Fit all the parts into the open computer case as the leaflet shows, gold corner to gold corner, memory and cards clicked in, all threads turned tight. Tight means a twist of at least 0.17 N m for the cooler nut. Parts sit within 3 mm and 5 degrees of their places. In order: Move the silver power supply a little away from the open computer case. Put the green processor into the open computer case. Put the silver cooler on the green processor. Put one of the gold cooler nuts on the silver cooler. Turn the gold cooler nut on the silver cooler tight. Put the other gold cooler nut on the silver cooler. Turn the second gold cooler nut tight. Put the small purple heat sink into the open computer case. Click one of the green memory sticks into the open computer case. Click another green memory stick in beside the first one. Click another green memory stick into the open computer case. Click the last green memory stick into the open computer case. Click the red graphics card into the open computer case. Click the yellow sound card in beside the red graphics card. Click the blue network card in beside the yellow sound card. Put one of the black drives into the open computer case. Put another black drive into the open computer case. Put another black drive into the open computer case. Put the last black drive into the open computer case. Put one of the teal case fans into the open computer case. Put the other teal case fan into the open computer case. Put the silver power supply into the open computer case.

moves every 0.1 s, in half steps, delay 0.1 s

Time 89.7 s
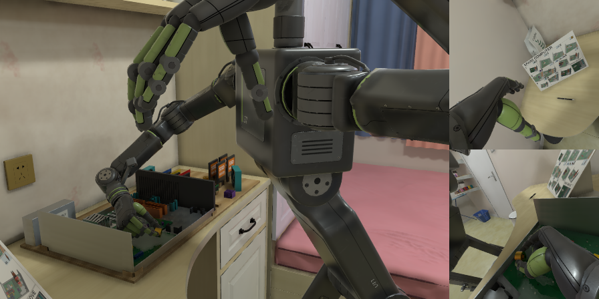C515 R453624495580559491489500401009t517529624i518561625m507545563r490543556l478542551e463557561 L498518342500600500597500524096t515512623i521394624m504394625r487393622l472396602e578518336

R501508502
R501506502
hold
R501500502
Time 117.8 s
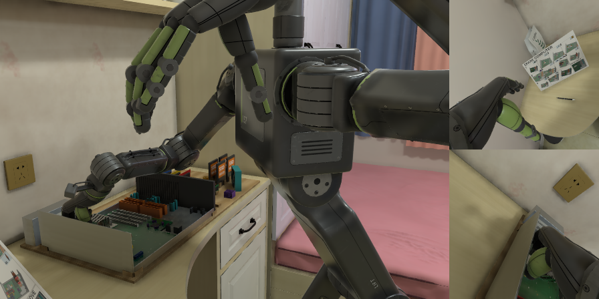C515 R408622486499600500410500544017t515524624i515569625m506544574r490540566l478539559e470580542 L498518342500600501597500524096t515512623i521394624m504394625r487393622l472396602e578518336

R490500551
R463500517
R458498469
R475498444
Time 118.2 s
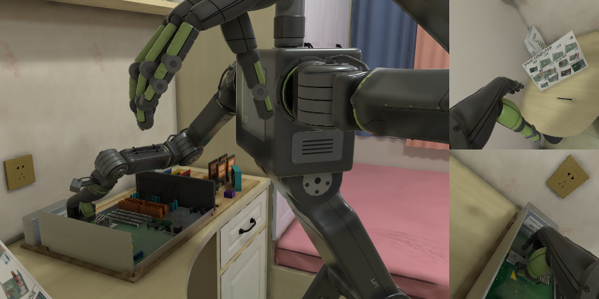C515 R404622491500600499410500544017t515524624i515569625m506544574r490541566l478539559e470578545 L498517343500600500597500524096t515512623i521394624m504394625r487393622l472396602e578518336

R512498455
R539498486e507506503
R545498532
R526498560
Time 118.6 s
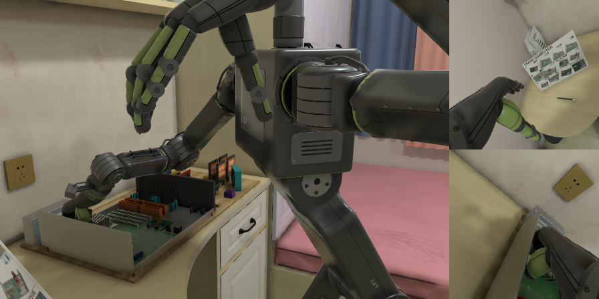C515 R408622486499600500410500544017t515524624i515569625m506544574r490540566l478539559e470580542 L498518342500600501597500524096t515512623i521394624m504394625r487393622l472396602e577518336

R491500549
R464500516
R456498470
R473498445
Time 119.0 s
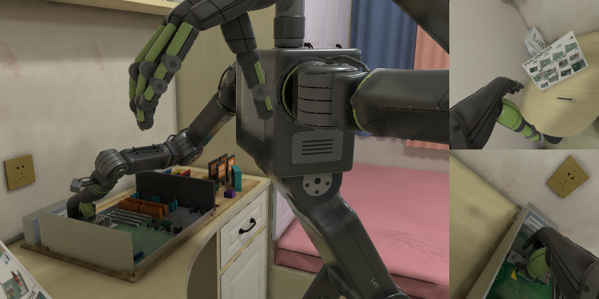C515 R404622491500600499410500544017t515524624i515569625m506544574r490540566l478539559e470578545 L498517343500600500597500524096t515512623i521394624m504394625r487393622l472396602e577518336

R512498455
R541498488
R545498532e522500541
R525498559e520488555
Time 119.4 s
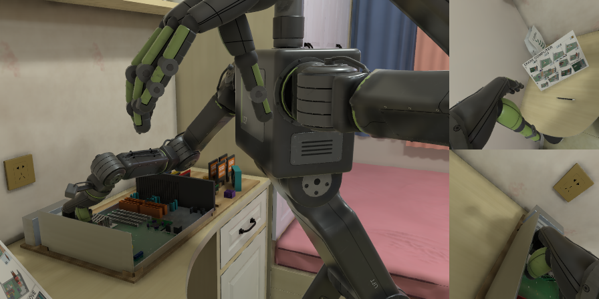C515 R407622484500600499410500544017t515524624i515569625m506544574r490540566l478539559e468580538 L498518342500600501597500524096t515512623i521394624m504394625r487393622l472396602e577518336

R489500550
R464500516
R459498470
R476498446
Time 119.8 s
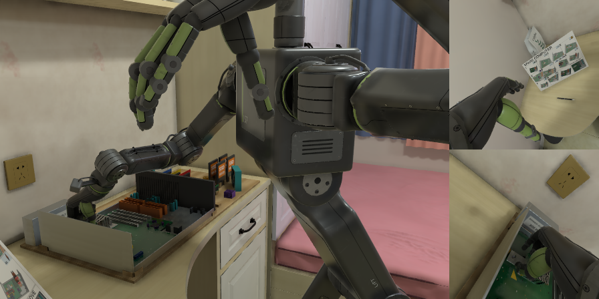C515 R403622489500600499410500544017t515524624i515569625m506544574r490541566l478539559e468578542 L498518343500600500597500524096t515512623i521394624m504394625r487393622l472396602e578518336

R511498453
R538498488
R543498533
R525498559
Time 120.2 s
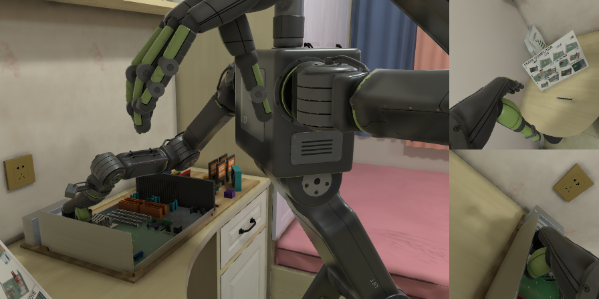C515 R408622486499600500410500544017t515524624i515569625m506544574r490541566l478539559e470580541 L498518342500600501597500524096t515512623i521394624m504394625r487393622l472396602e578518336

R491498549
R464500516e484486502
R458498469
R476498446
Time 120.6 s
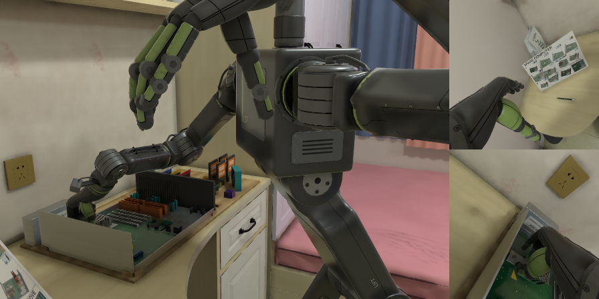C515 R403622489500600499410500544017t515524624i515569625m506544574r490541566l478539559e468578542 L498518343500600500597500524096t515512623i521394624m504394625r487393622l472396602e578518336

R512498455
R538498488
R545498532
R526498560
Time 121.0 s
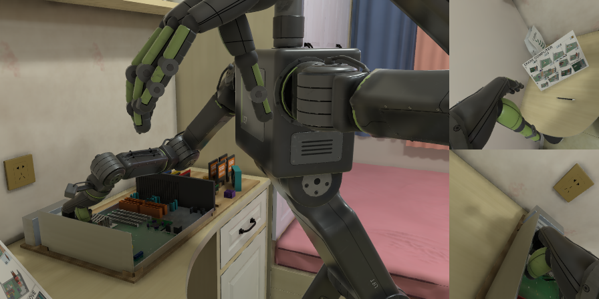C515 R408622486499600500410500544017t515524624i515569625m506544574r490541566l478539559e470580541 L498518342500600501597500524096t515512623i521394624m504394625r487393622l472396602e578518336

R489500550
R464500516
R458498469
R475498444
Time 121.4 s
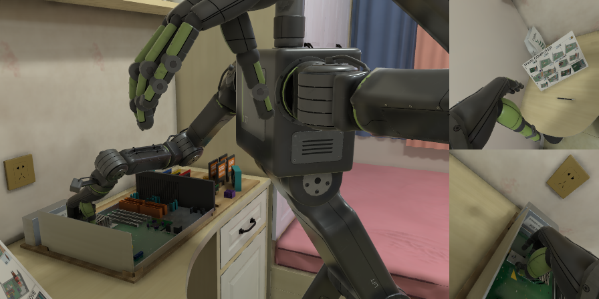C515 R404622491500600499410500544017t515524624i515569625m506544574r490541566l478539559e470578545 L498517343500600500597500524096t515512623i521394624m504394625r487393622l472396602e578518336

R512498455e489504468
R539498489
R543498533
R526498557
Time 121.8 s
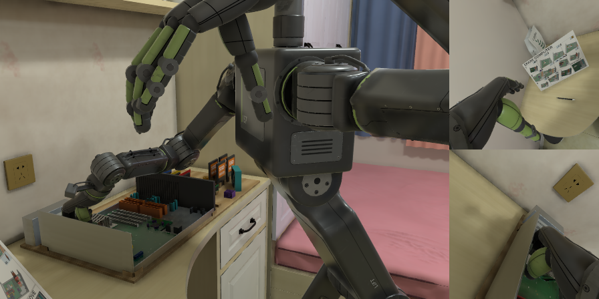C515 R407622484499600499410500544017t515524624i515569625m506544574r490540566l478539559e468579539 L498518342500600501597500524096t515512623i521394624m504394625r487393622l472396602e578518336

R491498549
R464500516
R456500470
R476498446
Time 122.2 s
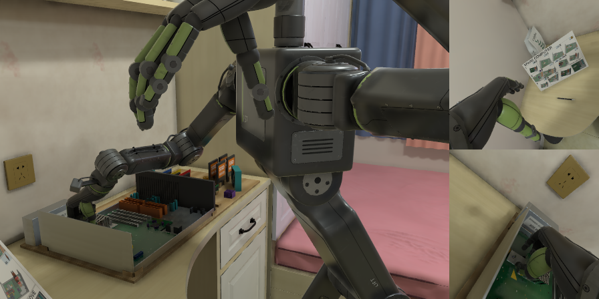C515 R404622491500600499410500544017t515524624i515569625m506544574r490541566l478539559e470578545 L498517343500600500597500524096t515512623i521394624m504394625r487393622l472396602e578518336

R512496455
R538498488e507506503
R543500533
R528498559
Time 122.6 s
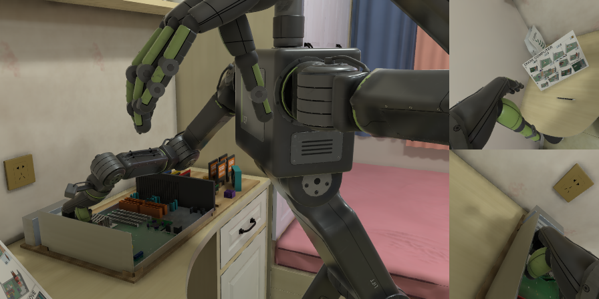C515 R407622484499600499410500544017t515524624i515569625m506544574r490541566l478539559e468580539 L498518342500600501597500524096t515512623i521394624m504394625r487393622l472396602e578518336

R491498549
R463500517
R456498470
R475498444
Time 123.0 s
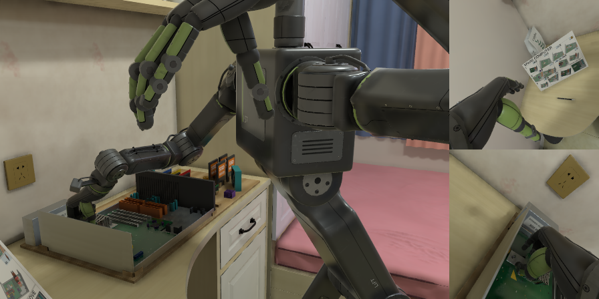C515 R404622491500600499410500544017t515524624i515569625m506544574r490541566l478539559e470578545 L498517343500600500597500524096t515512623i521394624m504394625r487393622l472396602e578518336

R512498455
R539498486
R545498532e522500541
R526498560e521490556
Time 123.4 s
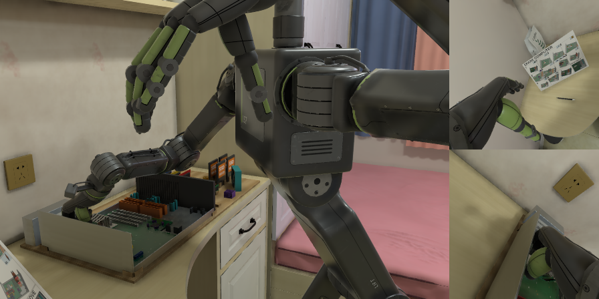C515 R408622486499600500410500544017t515524624i515569625m506544574r490541566l478539559e470580542 L498518342500600501597500524096t515512623i521394624m504394625r487393622l472396602e578518336

R490500551e506486535
R464500516
R458498469
R473498448
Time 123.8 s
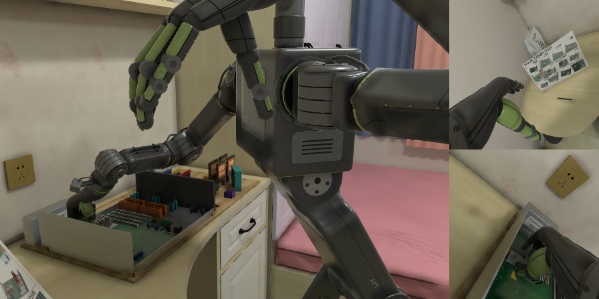C515 R403622489500600499410500544017t515524624i515569625m506544574r490541566l478539559e468578542 L498518343500600500597500524096t515512623i521394624m504394625r487393622l472396602e578518336

R502498469
R522498499500488500500
R524500520500460500500
R516500526498436501500
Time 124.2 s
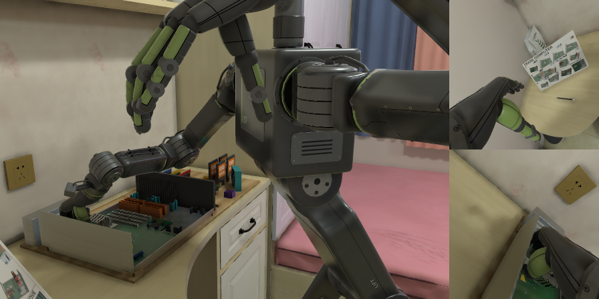C515 R405622486500600500405500531017t515524624i515569625m506544574r490541566l478539559e469578544 L498518342500600501597500524096t515512623i521394624m504394625r487393622l472396602e578518336

R507500517498426501500e513458579
R502498506500436500500
R500496500500466500500
hold
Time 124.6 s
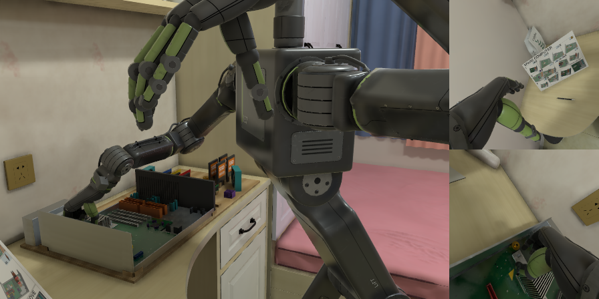C515 R406622488500600500401500490017t515524624i515569625m506544574r490541566l478539559e471571556 L498518343500600500597500524096t515512623i521394624m504394625r487393622l472396602e577518336

hold
hold
Rt500498500i500501500
hold
R501488502t500499500i500501500
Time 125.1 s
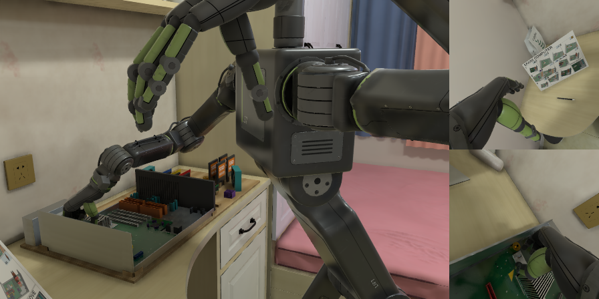C515 R406622488500600499401500489018t515523624i515570625m506544574r490541566l478539559e471571557 L498518342500600500597500524096t515512623i521394624m504394625r487393622l472396602e578518336

R501460502500498500500
R498428501501488502500
R499408498507466503500
R499408498512446503500
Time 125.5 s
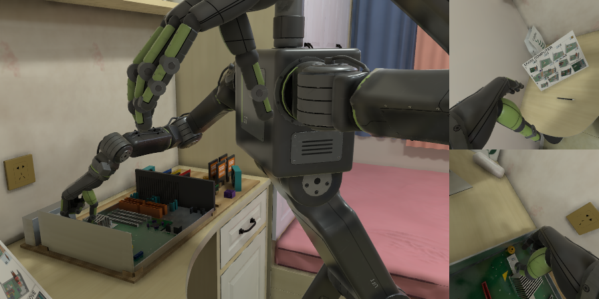C515 R405608488498600502403499477019t515523624i515571625m506544574r490541566l478539559e468565560 L498518342500600500597500524096t515512623i521394624m504394625r487393622l472396602e578518336

R498428497515434504500
R498452497516428508500
R498472497514424512500
R499484498512424513500
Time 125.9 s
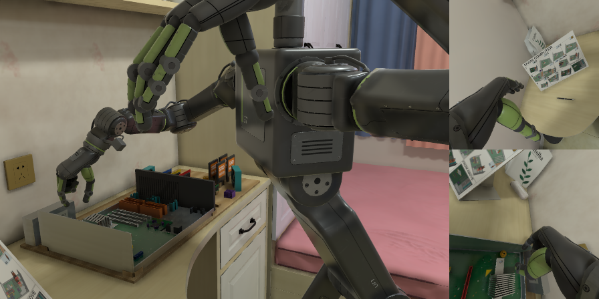C515 R405597487491599510424499435019t515523624i515571625m506544574r490541566l478539559e465557563 L498518342500600500597500524096t515512623i521394624m504394625r487393622l472396602e578518336

R500490500510426515500
R500494500509426516500
R500498500506424515500
R498498501503424518500
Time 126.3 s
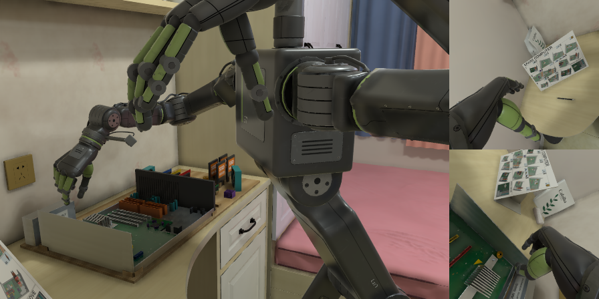C515 R403596486472596506478500402019t515523624i515571625m506544574r490541566l478539559e465551567 L498518342500600500597500524096t515512623i521394624m504394625r487393622l472396602e578518336

R498500501501424519500
R500500503498424518500
R498502501496424518500
R497506502493424517500
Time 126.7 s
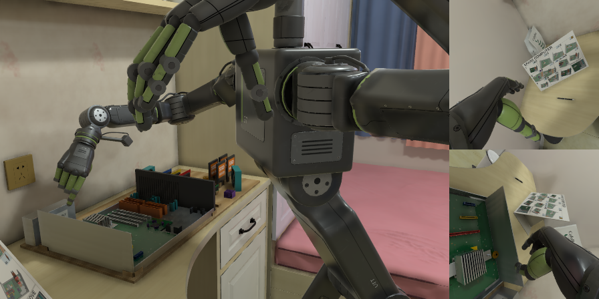C515 R402596486462592489528500404019t515523624i515571625m506544574r490541566l478539559e464551566 L498518342500600500597500524096t515512623i521394624m504394625r487393622l472396602e578518336

R497510502492424516500
R495520503490424514500
R494540502488426514500
R496560501488438511500
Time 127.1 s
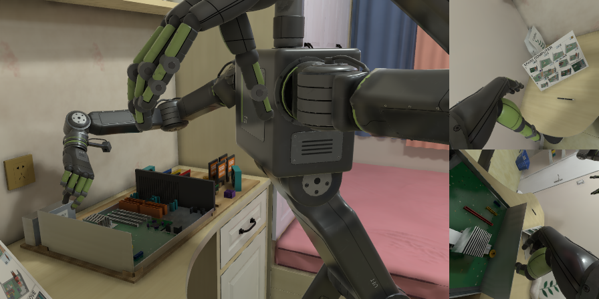C515 R401599485467586461575499434019t515523624i515571625m506544574r490541566l478539559e460554558 L498518342500600500597500524096t515512623i521394624m504394625r487393622l472396602e578518336

R498574501493462505500e478518449
R500570503497484502500
R500550503500494503500
R502530503
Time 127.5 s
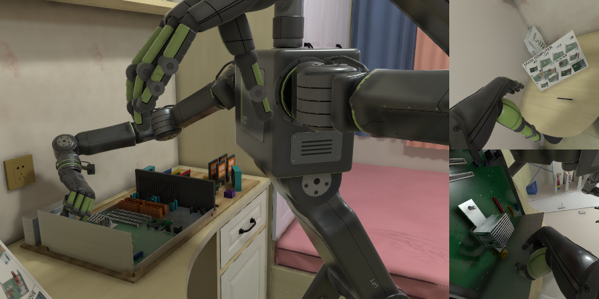C515 R401615485475582448590499456019t515523624i515571625m506544574r490541566l478539559e455560546 L498518342500600500597500524096t515512623i521394624m504394625r487393622l472396602e578518336

R501512502
hold
hold
hold
hold
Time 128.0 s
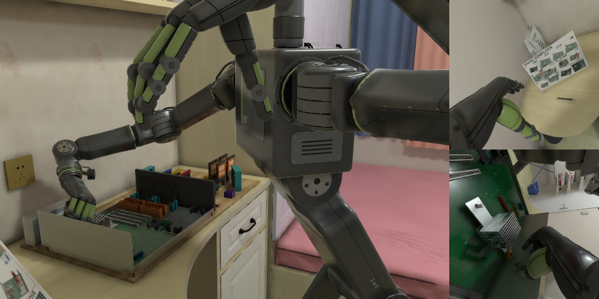C515 R401617485475582449590500456019t515523624i515571625m506544574r490541566l478539559e455561546 L498518342500600500597500524096t515512623i521394624m504394625r487393622l472396602e578518336

hold
R502496503
hold
R501498502
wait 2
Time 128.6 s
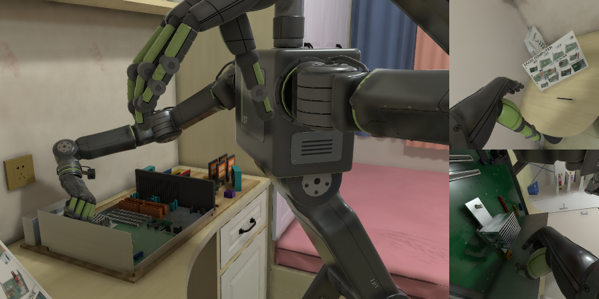C515 R401617485475582449590500456019t515523624i515571625m506544574r490541566l478539559e455560546 L498518342500600500597500524096t515512623i521394624m504394625r487393622l472396602e577518336

R502512503
R502526506500502500500
R502528503
R501524502
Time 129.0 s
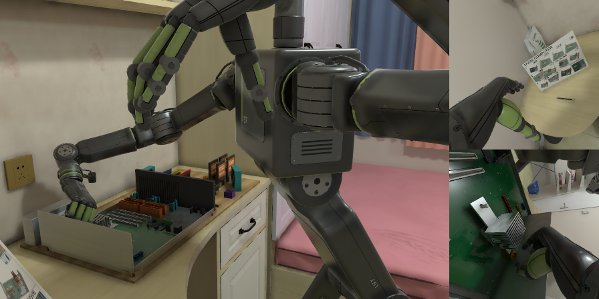C515 R401621485474582449589500455019t515523624i515571625m506544574r490541566l478539559e455562545 L498518342500600500597500524096t515512623i521394624m504394625r487393622l472396602e577518336

R501524502
R501522502
R501518502
R501512502
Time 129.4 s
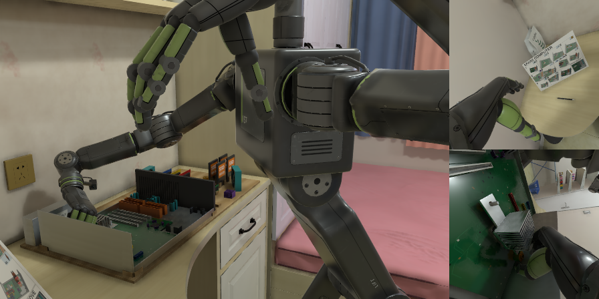C515 R401626485475582449589500455019t515523624i515571625m506544574r490541566l478539559e455564542 L498518342500600500597500524096t515512623i521394624m504394625r487393622l472396602e577518336

R501506502
hold
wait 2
Rt500505500i500495500
hold
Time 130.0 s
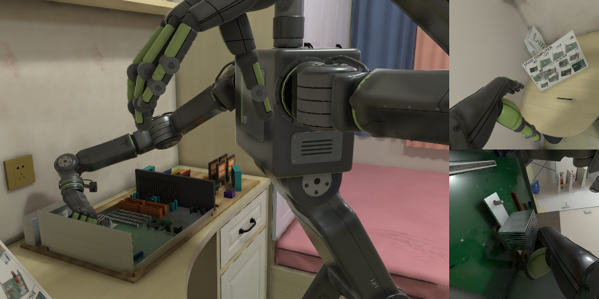C515 R401628485474582449589500455019t515523624i515571625m506544574r490541566l478539559e455564541 L498518342500600500597500524096t515512623i521394624m504394625r487393622l472396602e577518336

Ri500495500
Rt500504500i500494500
Rt500504500i500494500
Ri501494500
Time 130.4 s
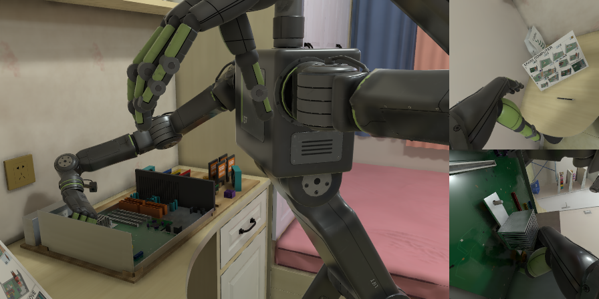C515 R401627485474582449589500455011t515528624i515565626m506544574r490541566l478539559e455564541 L498518342500600500597500524096t515512623i521394624m504394625r487393622l472396602e577518336

Rt500504499i501494498
Rt501512496i502487495m500500497r500500498l501500498
Rt502520493i503480492r500500497
Rt502522493i503480493m500500497l501501497
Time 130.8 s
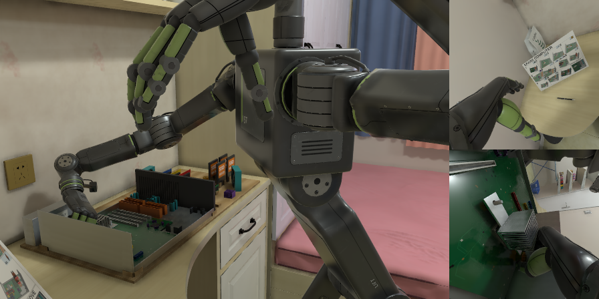C515 R401627485474582449589500455010t515529624i515562625m506544574r490541565l478539559e455564541 L498518342500600500597500524096t515512623i521394624m504394625r487393622l472396602e577518336

Rm500500497r500500497
Rm500500497r500500497l501501498
R502490503t502517495i503483494m500500497l500500498
R502476503t501514496i502485495m500500497r500500497l500500498
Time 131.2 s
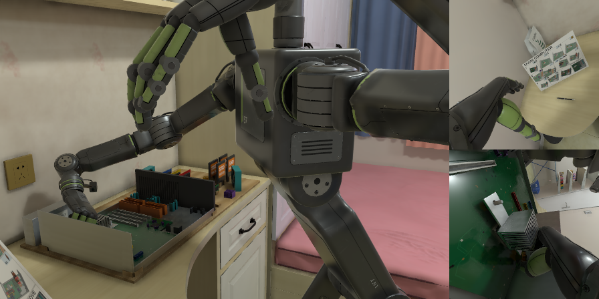C515 R401627485474582449589500455008t515530624i515562625m507544570r490541562l479540556e455564541 L498518342500600500597500524096t515512623i521394624m504394625r487393622l472396602e577518336

R501466502t501511497i502489497m500500497l500500498
R501462502t501509497i502491497m500500497r500501497l500501498
R501464502t501511497i502489497m500500497l500501498
R501466502t501513496i502486495m500500497r500501498l500501498
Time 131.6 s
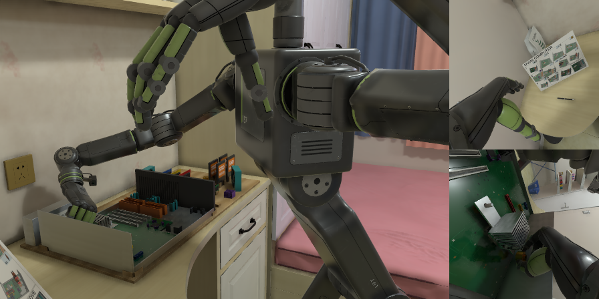C515 R401621485474582449589500455009t515530624i516563626m507544566r490541559l478540553e456562544 L498518342500600500597500524096t515512623i521394624m504394625r487393622l472396602e577518336

R500466500t502516496i502484495r500501498
R500466500t502518495i502483494m500501498l500501499e495482511
R507466503503502498500t502520493i503481493r500501499
R512466503508506497500t502521493i503480493r500501499
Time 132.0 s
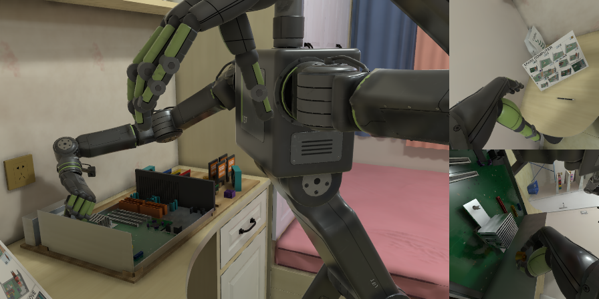C515 R401614485474582449589500455009t515530624i515562625m507545563r490542556l478541551e455560547 L498518342500600500597500524096t515512623i521394624m504394625r487393622l472396602e578518336

R527472503519518489500
R548484505533532477500
R562496505539542469500i503484493
R568504505543546464500t501510496i502489495
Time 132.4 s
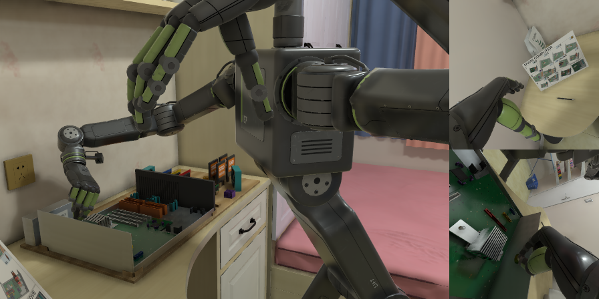C515 R407609486477591466582500443000t516541621i517551622m507545562r490543556l478542551e457556553 L498518342500600500597500524096t515512623i521394624m504394625r487393622l472396602e578518336

R567506508541546458500t501511496i502488495
R566508509536548454500t499496503i499504503m499498512r500498510l501497509
R564514511533548449500t499497503
R560518511527546449500t499499502i500502502
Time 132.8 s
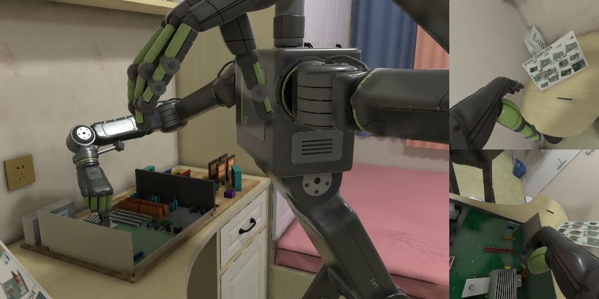C515 R424612489505600504553500415000t516540623i517553624m506543568r490541561l479540555e459555557 L498518342500600500597500524096t515512623i521394624m504394625r487393622l472396602e578518336

R537510508516528467500t499503501i500498501r500500503e502500503
R513502505505510489500i500496500
Rt500504500
Rt501508498i502491497m500500499r500500499l500500499
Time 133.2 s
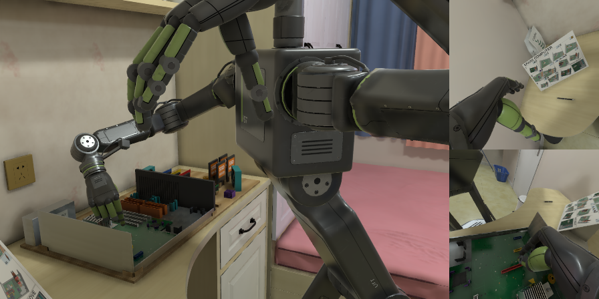C515 R432614491526596511538500407000t515540624i516553626m506543574r490541566l479539560e459555557 L498518342500600500597500524096t515512623i521394624m504394625r487393622l472396602e577518336

R498496501500506500500t501509497i502490497
R493492500498522501500t500500499i500499499
R486488498500540503500t500487500i498512500r500500501
R479484495501558504500t500481500i498521500m500500501l500500501
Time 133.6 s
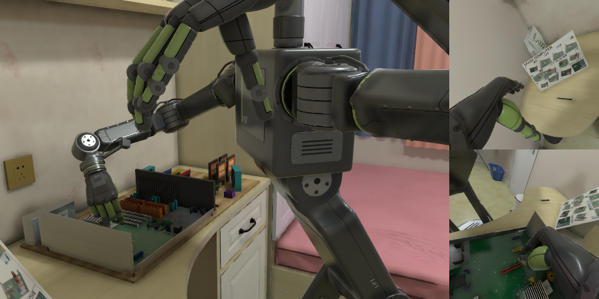C515 R431613491527596508531500405000t515541624i517552626m506543573r490541565l479539559e460555559 L498518342500600500597500524096t515512623i521394624m504394625r487393622l472396602e577518336

R475480493499570506500i498519499
R474478494499576506500
R474478494499576506500i500504500
R474478491501576504500i500501500
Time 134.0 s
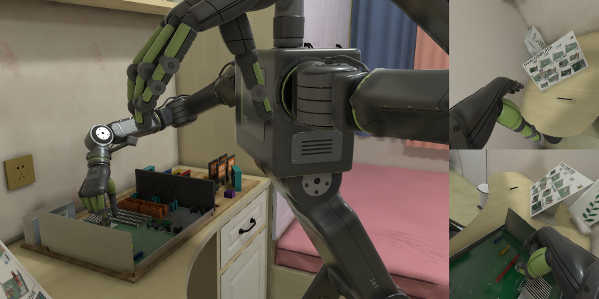C515 R425609488524597494474501404020t515523624i515571625m506543574r490541566l478539560e468551570 L498518342500600500597500524096t515512623i521394624m504394625r487393622l472396602e577518336

R474478491501576504500
R476480490502576503500e517508510
R476482490504576502500e513532493
R473482490504578502500e503542480
